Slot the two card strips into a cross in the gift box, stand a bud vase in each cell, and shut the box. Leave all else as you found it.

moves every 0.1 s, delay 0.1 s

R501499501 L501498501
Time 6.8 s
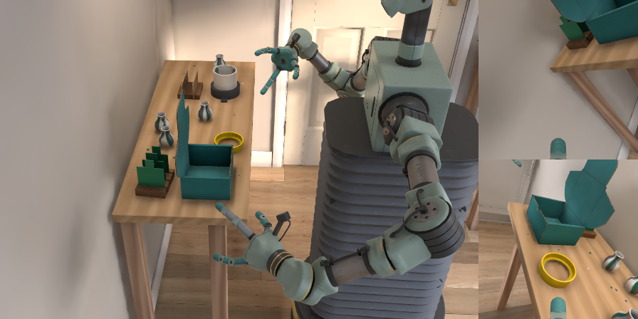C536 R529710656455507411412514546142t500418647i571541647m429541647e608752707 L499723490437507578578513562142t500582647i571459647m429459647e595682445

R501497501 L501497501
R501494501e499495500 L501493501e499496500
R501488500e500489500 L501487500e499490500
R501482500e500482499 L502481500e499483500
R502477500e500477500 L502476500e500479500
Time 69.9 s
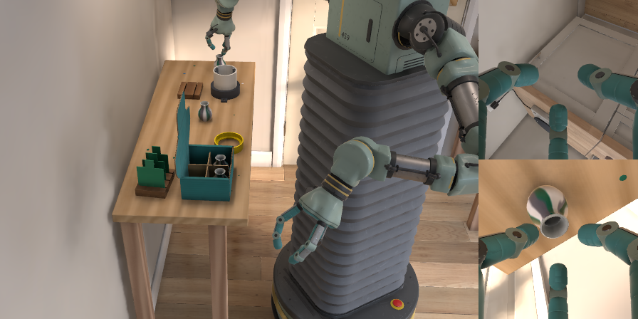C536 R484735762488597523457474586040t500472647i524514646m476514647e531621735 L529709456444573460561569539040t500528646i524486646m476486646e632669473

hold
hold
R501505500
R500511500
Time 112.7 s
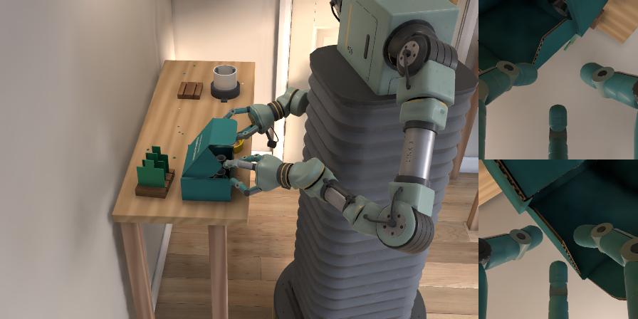C536 R495729598411523460499412452032t500476646i521512647m479512646e610718652 L499721545419532550506589454050t500534647i528484647m472484647e584692458

R522494534 L497461517500491471500e419446506
R509494544506499499500 L493461522499489470500e412439519
R491492543517499497500 L490462526498487470500e412433533
R475491539526498495500 L488464531496485470500e417432546
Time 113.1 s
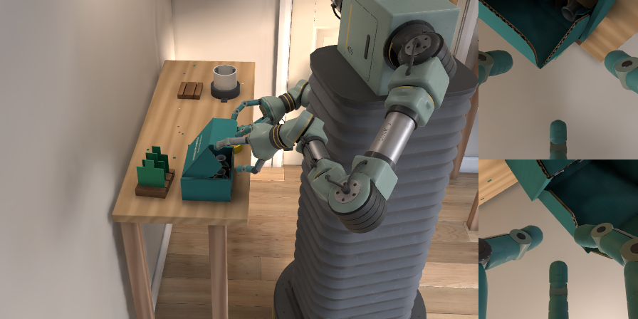C536 R503727608411524460499413450032t500476646i521512647m479512646e618711662 L498708550430558542542581458088t500552647i545474647m455474647e556673458

R468490536530498494500 L486467536496483470500e426432558
R467489535531497493500 L485469540495481470500e436432566
R468487535531495492500 L484472542494480471500e448436572
R470485536531494492500 L483477541492480473500
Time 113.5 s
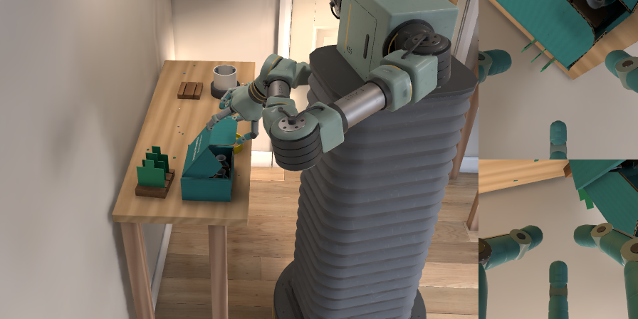C536 R492724622415543469496436423032t500476646i521512647m479512646e601710677 L493697562450583526576556468089t500553647i546474647m454474647e528648477

R473482536531493491500 L480483538492480475500
R477479535531493490500 L480488531492481479500
R481475534531492489500 L483492521494485485500
R484472534530491488500 L489495511496491491500
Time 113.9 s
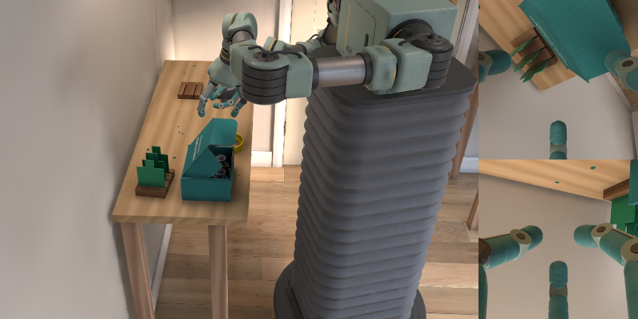C536 R481719636423562483498472404032t500476646i521512647m479512646e576701692 L486691576475597506596525486089t500553647i546474647m454474647e515629503

R487469534529490488500 L496498503498496496500
R489468532528490487500
R491469530526490487500
R492473526522491488500e465464508
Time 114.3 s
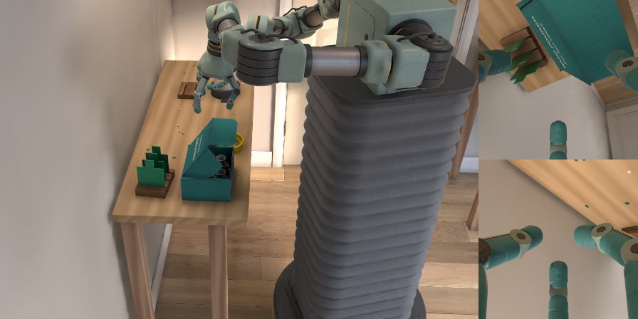C536 R475709649434575500509508401032t500476646i521512647m479512646e554684703 L483690579483599501598517493089t500553647i546474647m454474647e514626511

R495479520517493490500e476476503
R497486512511495493500
hold
R501497501
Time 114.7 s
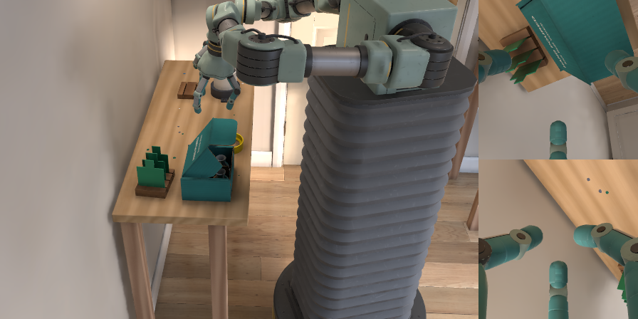C536 R473701658444582513521529407032t500476646i521512647m479512646e544672706 L483690579483599501598517493089t500553647i546474647m454474647e514626511

hold
L501498499
hold
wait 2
R501498498 L502499498
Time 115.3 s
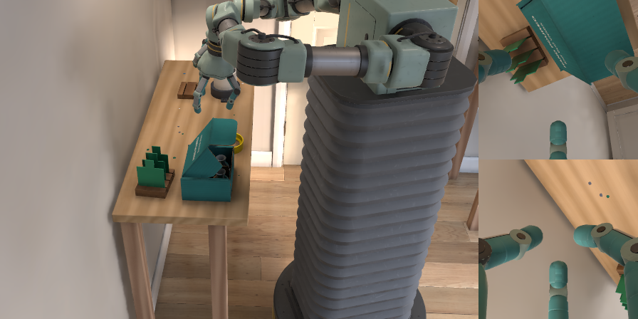C536 R473701658445582514522530407032t500476646i521512647m479512646e544672706 L482690579483599501598517493089t500553647i546474647m454474647e514626511

hold
hold
hold
L502506499
L504515499
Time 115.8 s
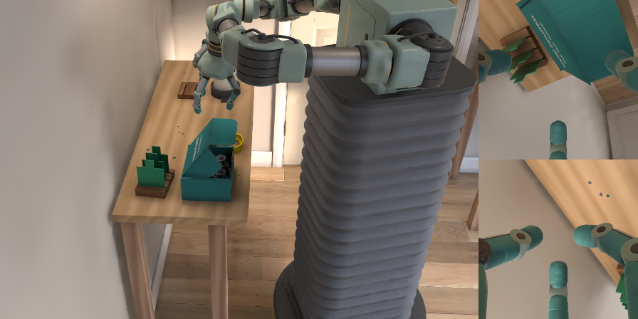C536 R473701658445582514522530407032t500476646i521512647m479512646e544672705 L483690578483599501598517493089t500553647i546474647m454474647e514626511

L506527498500499500500
L507533498e500528499
L506532497e500531500
L505527498e501525498
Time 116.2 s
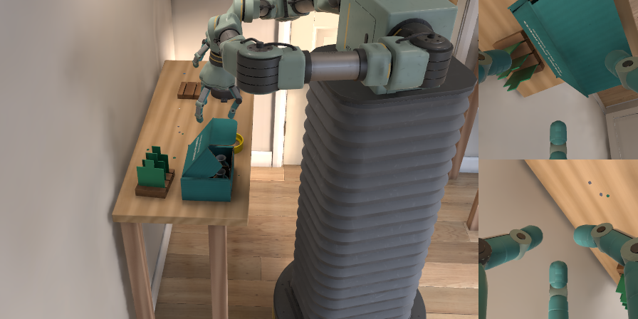C536 R473701658445582514522530407032t500476646i521512647m479512646e544672705 L484699578483599501598517494089t500553647i546474647m454474647e514632510

L505523498501499501500e501519499
L507522499e501517500
L508521499500500502500e502519499
L509521499500500502500
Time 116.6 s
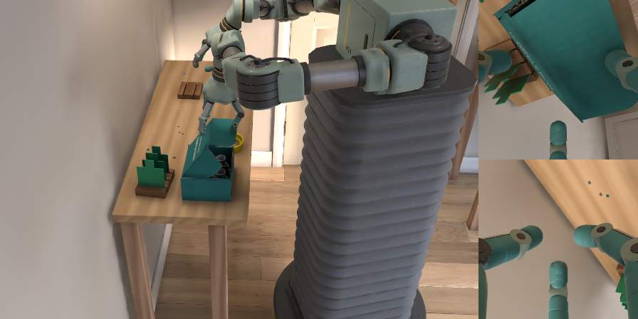C536 R472701658445582514522530407032t500476646i521512647m479512646e543672705 L485709578482598501598518495089t500553647i546474647m454474647e514640510

L507520499500500503500
L505521499500500505500
L504520499501500508500
L503518499501500509500
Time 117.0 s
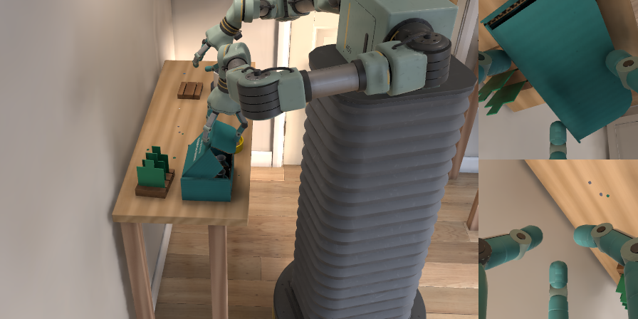C536 R473701658445582514522530407032t500476646i521512647m479512646e544672705 L487717578479598501598521495090t500554647i546474647m454473647e515647509

L498516499
L493515500500500501500
L489513500500500497500m500501499
L489511500500500495500t500499500i497502500m503503500
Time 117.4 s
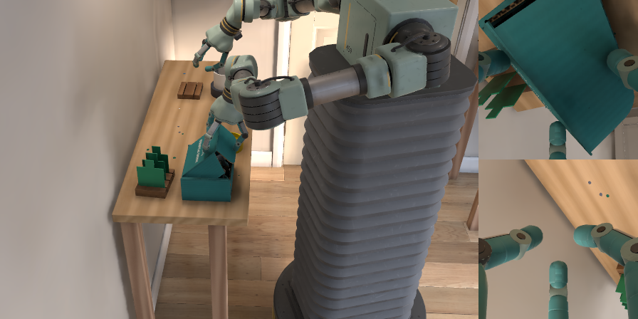C536 R473701658445582514522530407032t500476646i521512647m479512646e544672705 L486723578472596502596528495092t500554647i546473647m454473647e516652509

L492506500t500496500i496503500m504503500
L496502500t500492500i492505500m507505500
L499500500
L500499499t500492500i493505500m507505500
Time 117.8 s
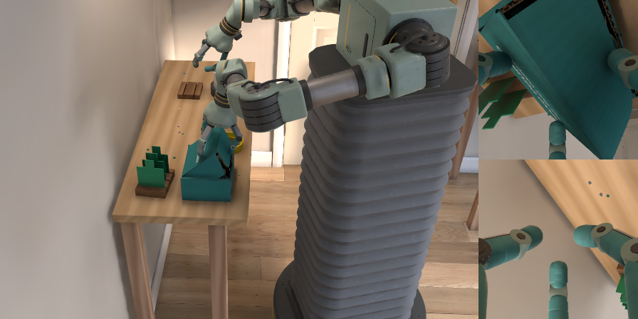C536 R472701658445582514522530407032t500476646i521512647m479512646e544672705 L483726578476597501597524495088t500554647i544474646m456474647e516654511

L500499499t500493499i493505499m507505499
Lt500492499
Lt500492499i494505499m506505499
Lt500492499i494505499m506505499
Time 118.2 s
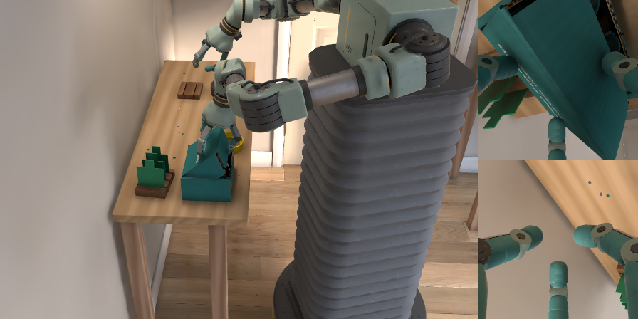C536 R473701658445582514522530407032t500476646i521512647m479512646e544672705 L482726578476597501597524495078t500549646i538476646m461476646e516654511

hold
Lt500493500i494506500m506506500
Li495505500m505505500
Lt500496500i497504500m503504500
